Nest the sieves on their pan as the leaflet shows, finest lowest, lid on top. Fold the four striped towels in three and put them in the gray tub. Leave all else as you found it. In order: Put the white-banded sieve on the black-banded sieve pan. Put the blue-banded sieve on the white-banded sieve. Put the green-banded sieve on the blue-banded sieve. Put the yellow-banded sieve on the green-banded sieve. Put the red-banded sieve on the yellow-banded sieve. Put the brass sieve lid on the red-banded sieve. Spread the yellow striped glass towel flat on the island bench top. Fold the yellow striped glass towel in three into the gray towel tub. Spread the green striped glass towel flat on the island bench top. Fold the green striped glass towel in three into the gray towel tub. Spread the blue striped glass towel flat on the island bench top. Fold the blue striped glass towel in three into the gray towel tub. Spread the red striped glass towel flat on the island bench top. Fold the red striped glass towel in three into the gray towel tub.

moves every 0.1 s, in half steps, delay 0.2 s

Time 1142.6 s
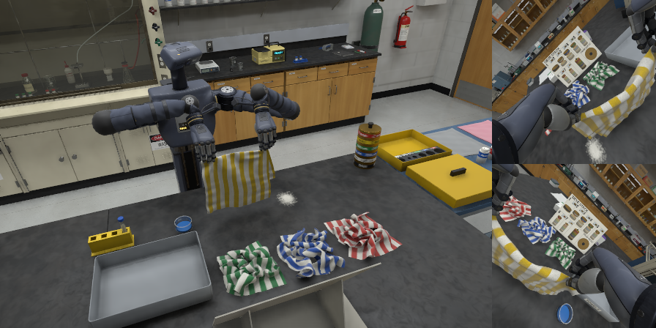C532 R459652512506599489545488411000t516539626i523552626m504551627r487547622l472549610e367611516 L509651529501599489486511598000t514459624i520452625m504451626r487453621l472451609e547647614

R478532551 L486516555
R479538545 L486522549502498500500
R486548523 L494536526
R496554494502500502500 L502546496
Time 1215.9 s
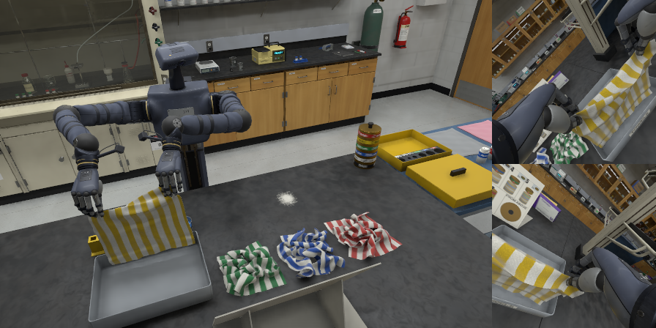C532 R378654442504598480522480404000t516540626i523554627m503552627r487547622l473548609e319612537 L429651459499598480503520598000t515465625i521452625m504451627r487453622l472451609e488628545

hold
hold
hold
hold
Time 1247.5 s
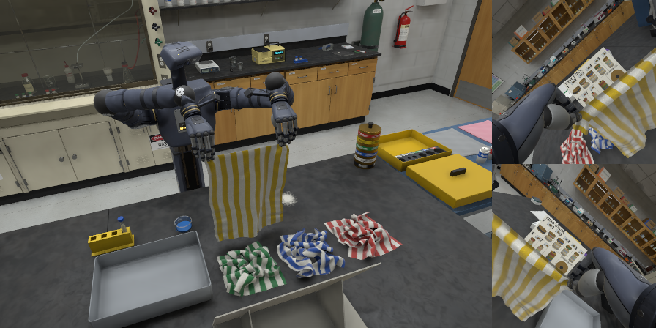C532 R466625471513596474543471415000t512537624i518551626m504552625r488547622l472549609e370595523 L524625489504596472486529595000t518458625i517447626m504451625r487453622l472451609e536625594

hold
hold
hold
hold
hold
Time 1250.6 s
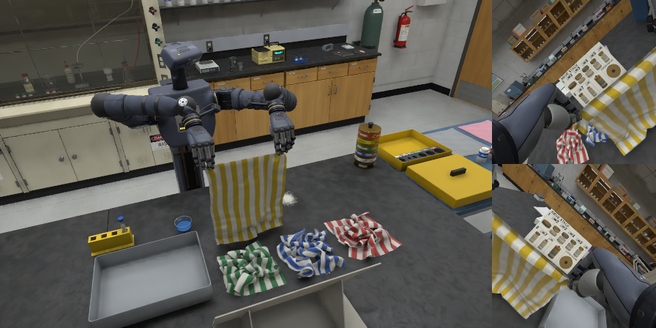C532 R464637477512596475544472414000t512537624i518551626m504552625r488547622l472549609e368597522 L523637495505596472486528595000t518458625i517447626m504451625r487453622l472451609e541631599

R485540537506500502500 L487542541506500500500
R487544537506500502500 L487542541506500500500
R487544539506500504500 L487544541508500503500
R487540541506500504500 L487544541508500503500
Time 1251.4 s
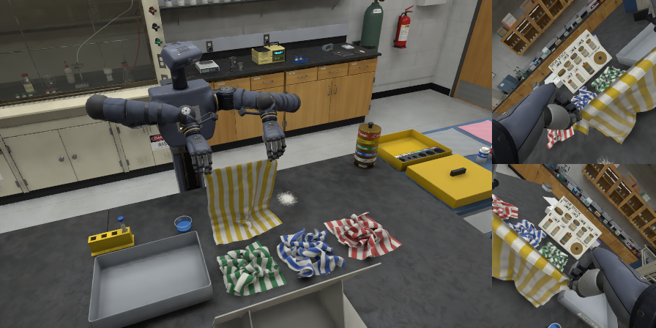C532 R458654495509598482544480412000t512537624i518551626m504552625r488547622l472549609e363598521 L516654514503598480486520597000t518458625i517447626m504451625r487453622l472451609e547638614

R487544539506500504500 L485542541506500500500
R487542539506500504500 L487542541506500500500
R487542539506500502500 L487544541506500500500
R485542539506500502500 L487544541508500503500
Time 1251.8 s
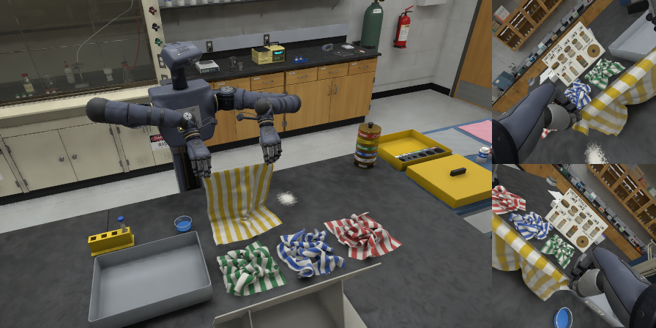C532 R455664504506599486544485412000t512537624i518551626m504552625r488547622l472549609e363600520 L513664523503599485485516598000t518458625i517447626m504451625r487453622l472451609e549642620

R485542539508500505500 L485542541508500503500e506504531
R487542539508500505500e510506497 L485542539508500501500
R487542539508500505500e510506497 L487542539508500501500
R487542539508500505500 L487544541510500503500
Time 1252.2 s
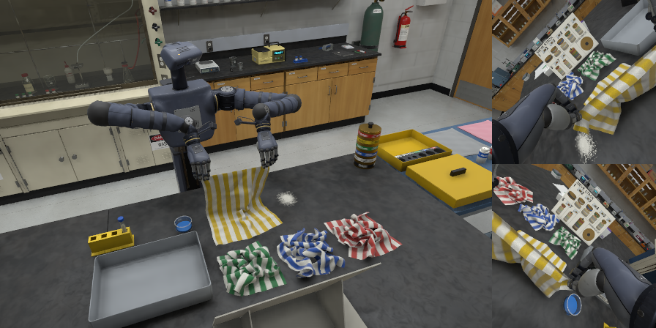C532 R452673513504600491544490411000t512537624i518551626m504552625r488547622l472549609e364603519 L510673532502599490485511598000t518458625i517447626m504451625r487453622l472451609e550644626

R485542539508500505500 L487542541510500503500
R485542539508500505500 L487542541508500501500
R485542539508500503500 L487542539508500501500
R487542537508500503500 L487542539510500501500
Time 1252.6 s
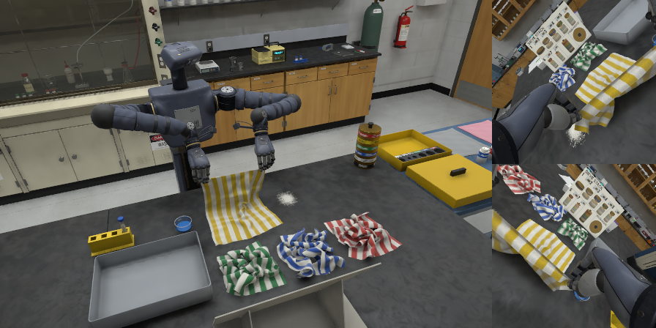C532 R449683522501600497544496410000t512537624i518551626m504552625r488547622l472549609e367606518 L508683541501600496485504599000t518458625i517446626m504451625r487453622l472451609e551646631

R487542539508500505500 L487542539510500501500
R485542539508500505500 L487542539508500503500
R485542539508498505500 L487544541508500503500
R487542539508498505500 L487544541508500501500
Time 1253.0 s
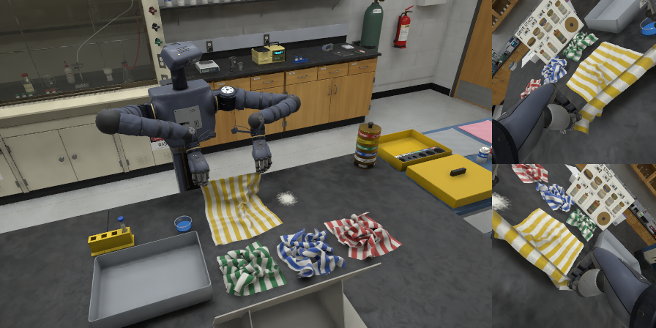C532 R446692531499600502544503410000t512538624i518551626m504552625r488547622l472549609e371610516 L505692549500600503485497599000t518458625i517446626m504451625r487453622l472451609e551648636

R487542539508500505500 L487542539510500501500
R487542537508500505500 L487542539510500503500
R487544535508500505500e521524493 L487544537510500503500
R487544537510500505500e524526498 L487544537510500501500
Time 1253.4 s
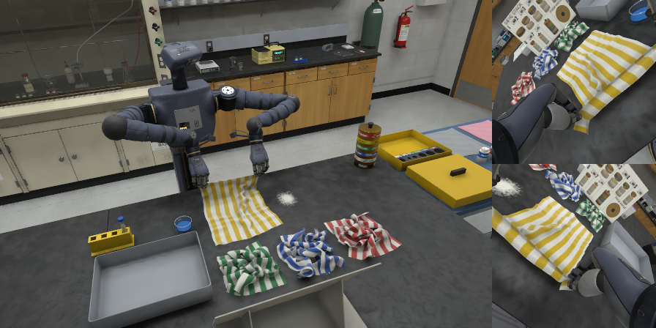C532 R444701540496600508545509411000t512538624i518551626m504552626r488547622l472549609e375616514 L502702558499600509485491598000t518457624i517446626m504451625r487453622l472451609e551650640

R487544535510500505500 L489544535510500501500
R488540531510500505500 L490540533510500501500
R490530523 L492530523508500501500
R495520514504500502500 L495518514506500500500
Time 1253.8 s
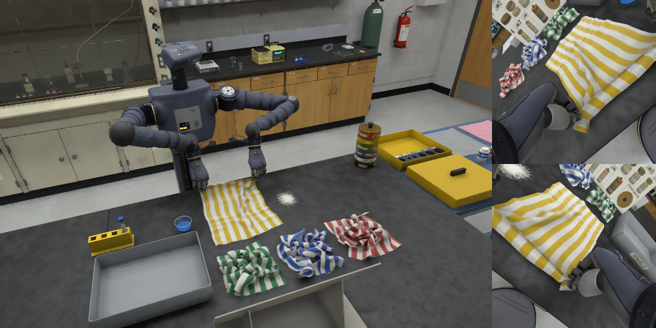C532 R441711548492599515544517412000t512538624i518551626m504552626r488547622l472549609e380622514 L499712567498599516485484598000t518457624i517446626m504451625r487453622l472451609e550652643

R498508506 L497508508
L500502502
hold
hold
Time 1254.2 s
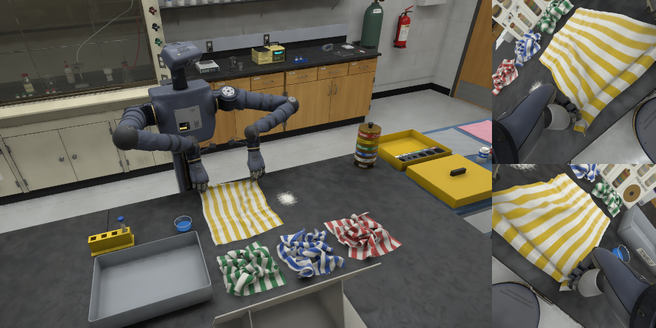C532 R440715551491598518544520412000t512538624i518551626m504552626r488547622l472549609e382626513 L498715570497598520485480597000t518457624i517446626m504451625r487453622l472451609e550654644

Rt505523491r499500500 Lt500480491i503517494m500503498r500499500l500499500
Rt504512496i503496498m500502499r499507501l498507501 Lt499491496i503509497m500496500r499492501l499493501
Rt503496499i503510500m500512500r499516501l499516501 Lt497509499i502493499m500484501r499479502l499483501
R500500500t502486500i502517500m501513499r500519501l500519501 Lt495518500i499484500m500478502r499479500l500480501
Rt501483501i501519500m501515500r501513499l501515500 Lt495519500i500485498m500483501r501486499l501487500
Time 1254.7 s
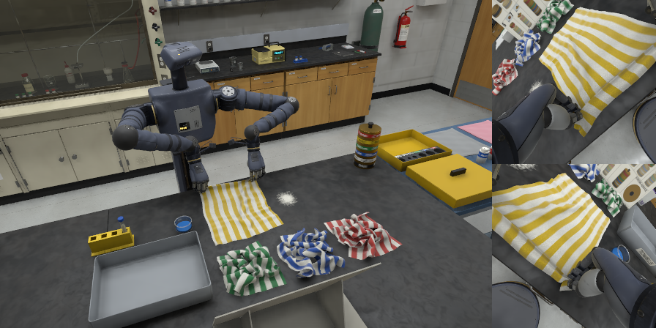C532 R440715551491598518544520412000t513538624i519552626m504553626r487549622l472550609e382626513 L498715570498598520485480597000t520458625i522446627m504453623r487452622l472449609e550654644

Rt500488500i500512499m500509500r501509499l501508499 L500500500t498513501i500488499r501493498l501493499
Rt500496500i500503499r500505499l501505499 Li500496499l501496499
hold
Lt500499500
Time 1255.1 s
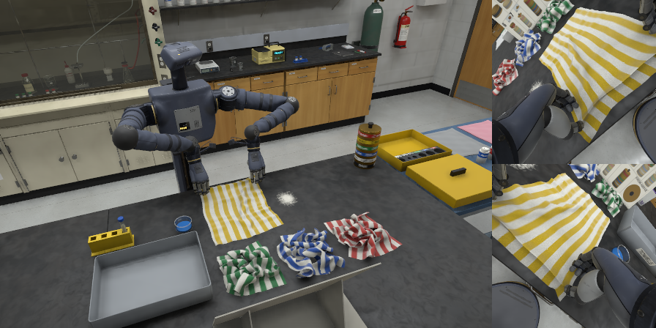C532 R440715551491598518544520412031t515524624i521571626m504569625r488567622l472570610e382626513 L498715570498598520485480597030t515476624i521431625m504431625r487431622l472431610e550654644

hold
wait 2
R500490498t500494500i500506500m500506500r500507500l500506500 L500490500t500505500i500495500m500494500r500495500l500494500
R500480496498502498500t500490500i500511500m500510500r500511500l500509500 L500478498498502500500t500511500i500490500m500489500r500490500l500489500
R505466490494504498500r500509500 L501464490494502500500t500510500l500491500e504482502
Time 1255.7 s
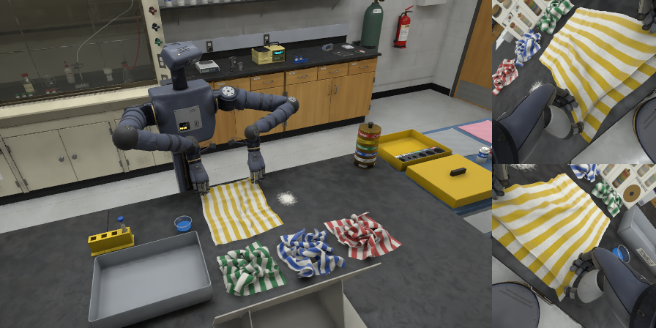C532 R440715551491598518544520412031t515524624i521570625m504570625r487570622l472573609e382626513 L498715570498598520485480597031t515476625i521430625m504430625r487429621l473428609e550654644

R507458480492506495500l500505500 L499456482490502501500e502480498
R515468463488508495500 L503466466486504499500l500499500
R522482449484510495500 L504482452484504499500
R526494446484510493500 L504494446484504499500
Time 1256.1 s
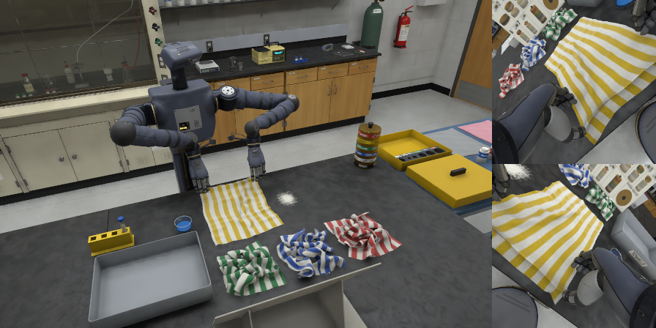C532 R441709549493599515542517411050t515515624i521580625m504579625r487580622l472581609e381621514 L498709568498599516486484598050t515486625i521421625m504420625r487420621l472418609e551651644

R524500448486510493500 L506500450484504499500
R517500461490508495500 L503500464488504499500
R510498479492506497500 L501498480492502497500
R503500492 L501498492
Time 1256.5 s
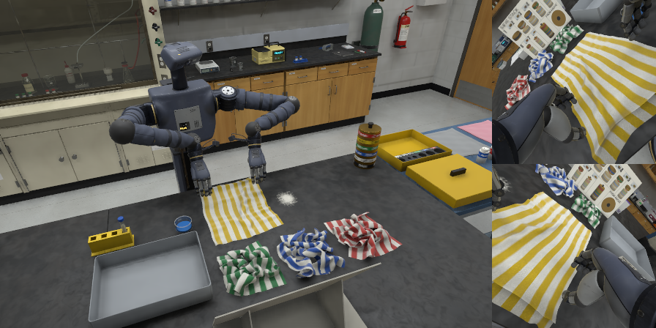C532 R446706536499600504535504407052t515514624i521581625m504580625r487580622l472583609e381620514 L499706556499600503490496599052t515487625i521420625m504419625r487419621l472417609e550652640

R500500498 L500500498
hold
hold
R500508500 L500508500
R500516500 L500516502
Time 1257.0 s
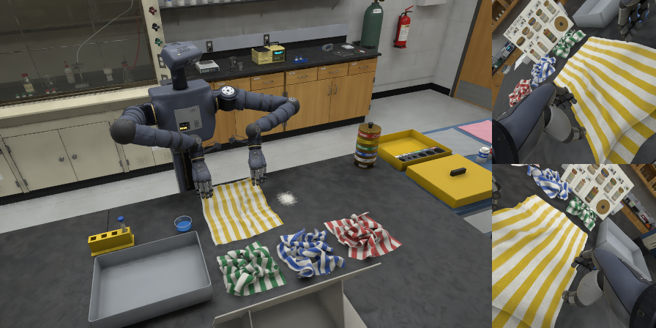C532 R447706533500600500533500406052t515514624i521581625m504580625r487580622l472583609e382620514 L500706553500600500491500600052t515487625i521420625m504419625r487419621l472417609e550653639

R500528498 L500530502
R500540496 L500540502
R502546496500500498500 L500546502
R500544498 L500544502
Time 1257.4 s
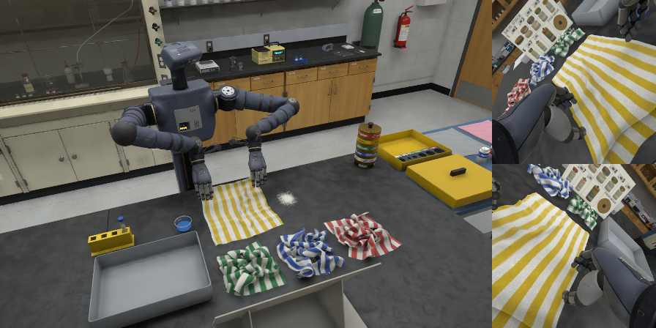C532 R447709533500600500533500406052t515514624i521581625m504580625r487580622l472583609e382623514 L500709553500600500491500600052t515487625i521420625m504419625r487419621l472417609e550654639

R500532500 L500534502
R500520500e508510501 L500520500
R500510500e510498503 L500508500
Re502502500
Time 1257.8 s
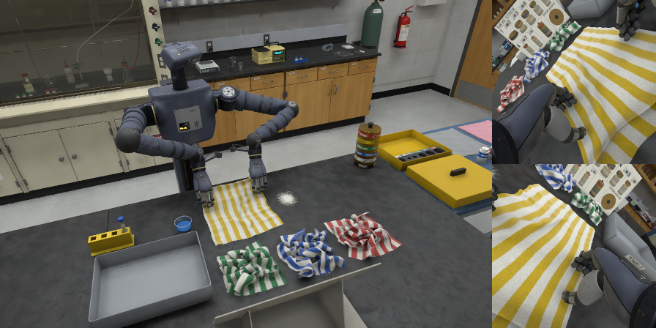C532 R448718532500600500533500406052t515514624i521581625m504580625r487580622l472583609e384629513 L500719553500600500491500600052t515487625i521420625m504419625r487419621l472417609e549658640

L500508500500500502500
hold
hold
Rt500505501i500496501m500497501r500496500l500496500 Lt501495499i500504500m500504500r500504500l500503500
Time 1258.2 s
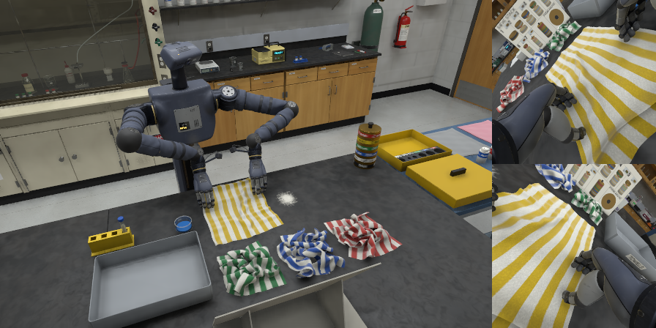C532 R448719532501600500533500406052t515514624i521581625m504580625r487580622l472583609e385629513 L499719553500600499491501600052t514487625i521420625m504420625r487419621l472417609e549658640

Rt500506500i500495500m500496500r500495500l500495500 Lt501494500i500505500m500505500r500505500l500504500
Ri500495500m500496500r500495500 Ll500504500
Rt501506500i500495500m500495500r500495500l500495500 Lt501495500i500504500m500504500r500505500l500504500
Ri500495500r500495500l500495500 L502506500i500504500m500504500r500505500l500504500
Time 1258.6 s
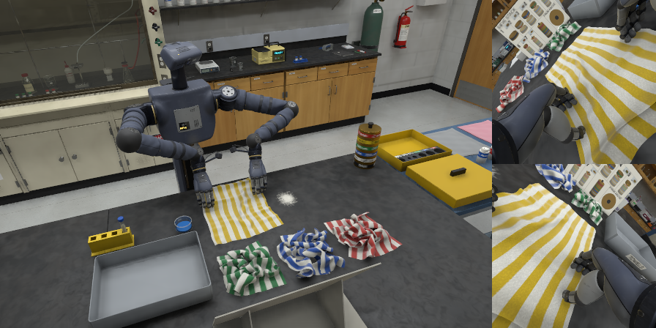C532 R448719532501600500533500406048t514515625i521578626m504578625r487578622l472580609e385629513 L499719553500600499491501600047t514485624i521423625m504422625r487422621l472420609e549658640

Rm500496500r500495500l500495500 Li500504500m500504500l500504500
Rt500505500i500495500m500496500r500495500l500495500 Lt501496500i500504500m500504500r500504500l500504500
Ri500495500m500496500r500495500l500495500 Lt500496500i500504500m500504500r500504500l500505500
Rt500506499i500495500m500496500r500495500l500495500 Lt500496500i500504500m500504500r500504500l500505500
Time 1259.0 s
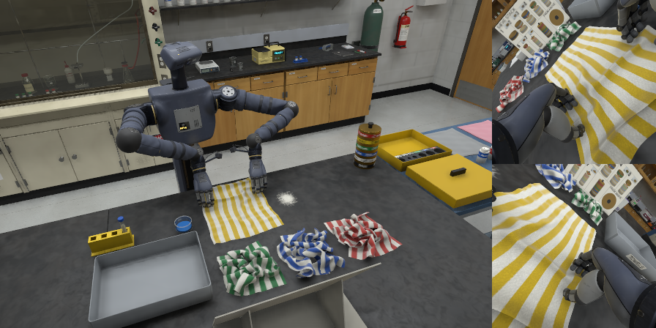C532 R448719533501600500533500406039t515518625i521572625m504573625r487571622l472574609e385629513 L499719553500600499491501600040t515482624i521427625m504427625r487428621l472425609e549658640

Rt501506500i500495500m500496501r500495500l501495500 Lt500495500i500504500m500504500r500504500l500505500
Rt501506500i500495500m500496500r500495500l501494500 Li500504500m500504500r500504500l500505500
Ri500495500m500495500r500495500l500495500 Lt501495500i500504500m500504500r500504500l500505500
Rt500506500i500495500m500495500r500495500l500495500 Lt501495500i500504500m500504500r500504500l500506500
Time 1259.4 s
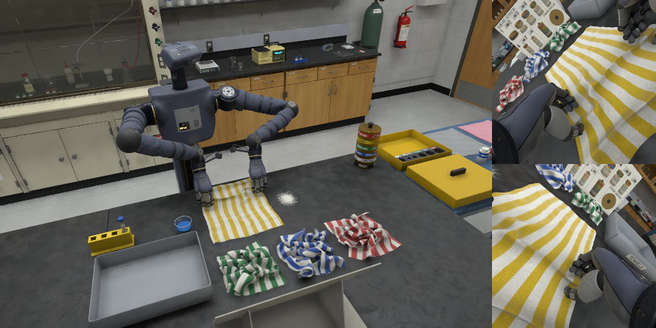C532 R448719532501600500533500406028t515523624i521566625m504567625r487565622l472567609e385629513 L499719553499600499491500600031t514478624i521432625m504433625r487433621l472431609e549658640

Rt500506500i500495500m500495500r500495500l500495500 Lt501495500i500504500m500504500r500504500l500506500
Rt500506500i500495500m500495500r500494500l500495500 Lt500495500i500504500m500504500r500504500l500506500
Rt500506500i500494500m500495500r500494500l500495500 Lt500495500i500504500m500504500r500504500l500506500
Rt500507500i500494500m500495500r500494500l500495500 Lt500495500i500504500m500504500r500504500l501506500
